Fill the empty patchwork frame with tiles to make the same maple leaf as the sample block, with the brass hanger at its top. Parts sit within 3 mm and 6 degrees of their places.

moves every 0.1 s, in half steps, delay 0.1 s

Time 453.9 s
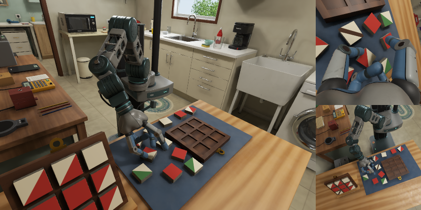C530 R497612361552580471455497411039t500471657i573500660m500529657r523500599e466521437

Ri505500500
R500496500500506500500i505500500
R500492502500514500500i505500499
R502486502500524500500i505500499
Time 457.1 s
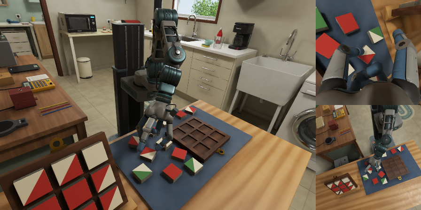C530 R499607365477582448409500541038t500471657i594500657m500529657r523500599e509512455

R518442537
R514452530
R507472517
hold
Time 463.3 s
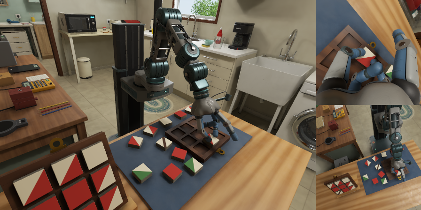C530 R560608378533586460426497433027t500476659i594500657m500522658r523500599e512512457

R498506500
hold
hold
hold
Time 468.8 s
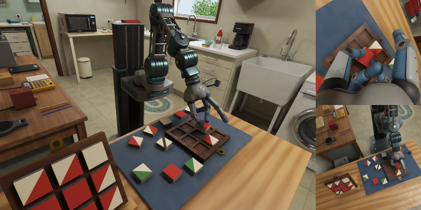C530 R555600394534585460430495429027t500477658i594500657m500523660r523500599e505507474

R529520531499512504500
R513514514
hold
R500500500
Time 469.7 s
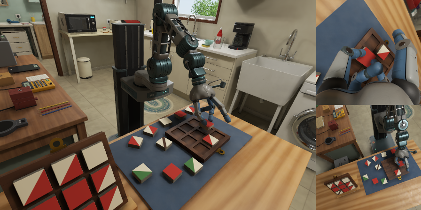C530 R560603400529586457425493434027t500477658i594500657m500523660r523500599e509507478

R504522501
R502510500
R500506502500500498500
R504504501499500496500
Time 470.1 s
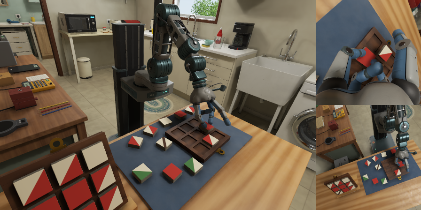C530 R561607400527586457425491434027t500477658i594500657m500523660r523500599e512507476

R500506500500498492500
R496506499500500488500
R496506499500500490500
R498506500
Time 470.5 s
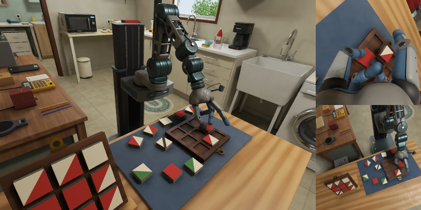C530 R561608400532584457425495434027t500478658i594500657m500524660r523500599e510507475

Rt500500499m500495496
Rm500494496
Rm500493496
Rt500502499m500490495
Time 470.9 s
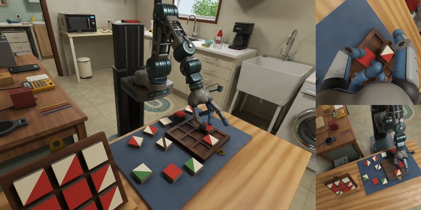C530 R561609400534584457425496434028t500477658i594500657m500523659r523500599e510507475

Rt500496499m500499498
Rt500493499m500505499
Rt500490499m500506499
Rt500496500m500509500
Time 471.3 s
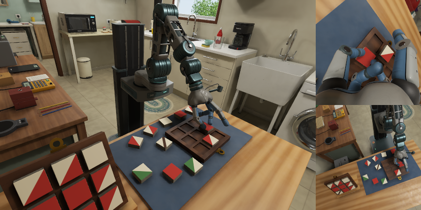C530 R561609400534584457425496434031t500473657i594500657m500523657r523500599e510508475

Rt500501501m500504501
Rm500501501
Rt500503501
hold
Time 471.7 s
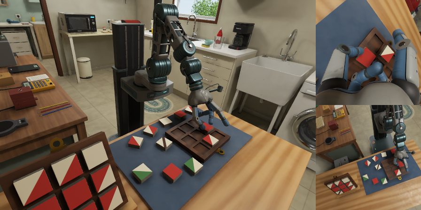C530 R561609400534584457425496434041t500470657i594500657m500530657r523500599e510508475

Rm500499500
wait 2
R496482513500498500500
R491468528500494498500
R489472537500494498500
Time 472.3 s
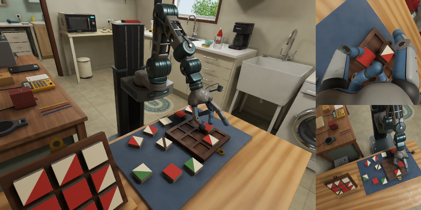C530 R561608401534584457425496434038t500472658i594500657m500529658r523500599e509507476

R491488536502494500500
R493496536502494502500
R491496536502494500500e471502526
R491494536500494500500e442502507
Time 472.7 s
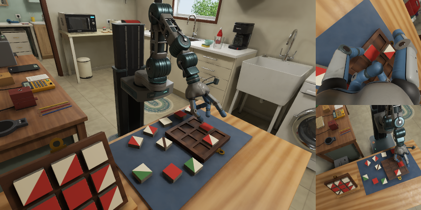C530 R559604409536584459428497430038t500472658i594500657m500528658r523500599e503507485

R490496533502494500500e423502483
R490498531502494500500e425500472
R491500528e443500479
R496500529500496500500e456500486
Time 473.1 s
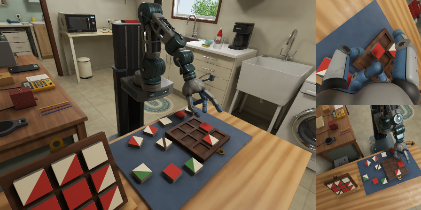C530 R557603416538584461431498428038t500472658i594500657m500528658r523500599e490507483

R496500529502494500500e463500489
R493500528502494500500e465500491
R492500530502494500500e466500493
R489502547502492500500e455500491
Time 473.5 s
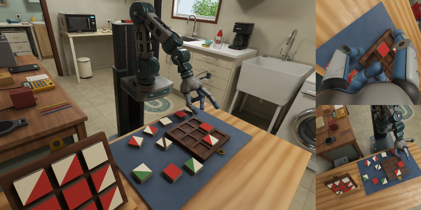C530 R555603422540584462433498425038t500472658i594500657m500528658r523500599e481507481

R484506564502490500500e445500489
R480514573502488500500e453498489
R484530573502484500500
R489542557502484500500
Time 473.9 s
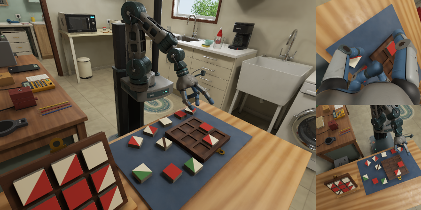C530 R552604434542584466438499421038t500472658i594500657m500528658r523500599e471507479

R494540530502488500500
R496528511502492500500
R500514502
R502504500502498500500
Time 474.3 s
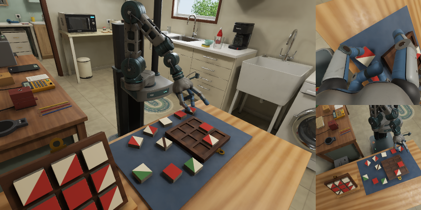C530 R550612442545584470445499416038t500472658i594500657m500528658r523500599e472507478

hold
hold
hold
Rt500506500m500492500
hold
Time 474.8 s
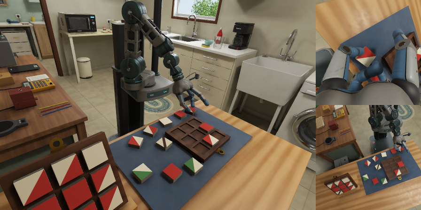C530 R550612441545584471446500416038t500472658i594500657m500528658r523500599e473507478

hold
Rt500505499m500496499
Rt500506499m500494499
Rt500507498m500492498
Rt500508497m500489497
R500502500t500509495m500487495
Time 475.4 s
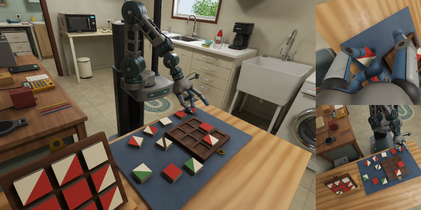C530 R550612442546584471446500416027t500477659i594500657m500523659r523500599e472507478

Rt500510494m500485494
Rt500510493m500486494
hold
hold
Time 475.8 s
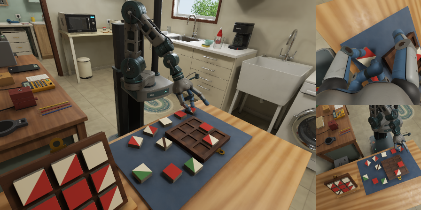C530 R550612442545584471446500416027t500477657i594500657m500523659r523500599e472507478

R499474496500502502500
R497446484500504502500
R491436453498508502500
R486448419499512504500
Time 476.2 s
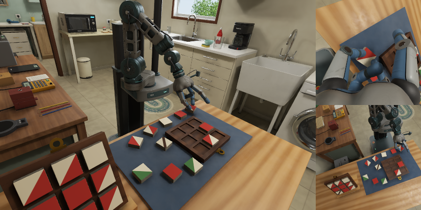C530 R550607440544584470445500417027t500478656i594500657m500524660r523500599e468507479

R483470397499514504500
R480488388499514504500e526506476
R477496386499512504500
R476500389499512504500
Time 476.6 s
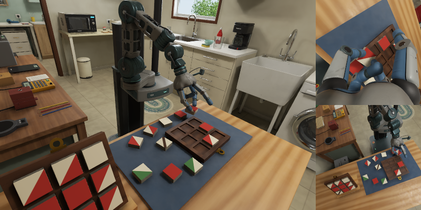C530 R547599420539586466437497422027t500478656i594500657m500524660r523500599e470507478

R482500387498514502500
R482502387498514502500
R478502392499514504500
R483508404497512505500
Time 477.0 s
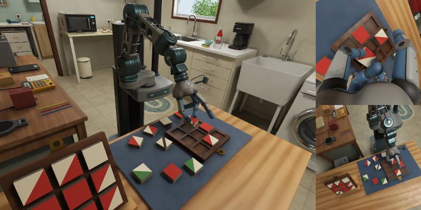C530 R541599396533587462430495428027t500478656i594500657m500524660r523500599e476510468

R488518431497510505500
R492520459498508502500
R498514482
hold
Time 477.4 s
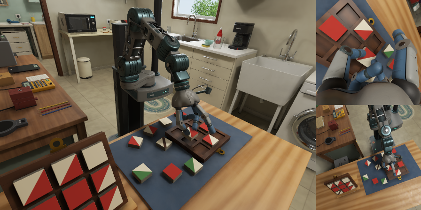C530 R538603380527588460425493434027t500478656i594500657m500524660r523500599e482514458

hold
hold
hold
R502514502495504505500
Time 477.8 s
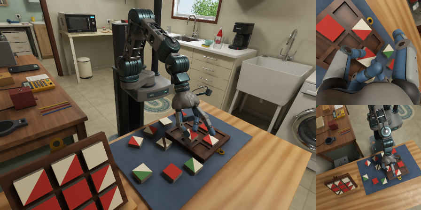C530 R538603380527587459425493434027t500478656i594500657m500524660r523500599e482514458

R505524503494506509500
R507522503495504507500
R502512502
R502504500
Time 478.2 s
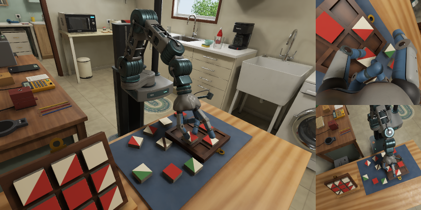C530 R539607380522587456424487437027t500478656i594500657m500524660r523500599e486514458

R504504501500500498500
R502506500500500492500
R496506499499500486500
R496506499
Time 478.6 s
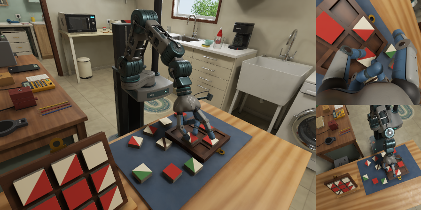C530 R539608380524587456423489437027t500478655i594500657m500525660r523500599e485515457

R498506500
hold
hold
hold
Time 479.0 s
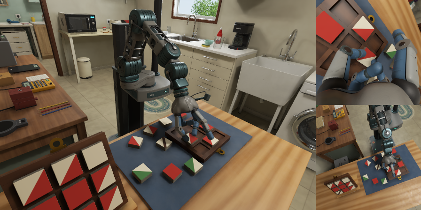C530 R539609380528585455423492437027t500478655i594500657m500525660r523500599e484515457

Rt500493500m500504500
Rt500489500m500506500
Rt500488499m500508500
Rt500495501m500504500
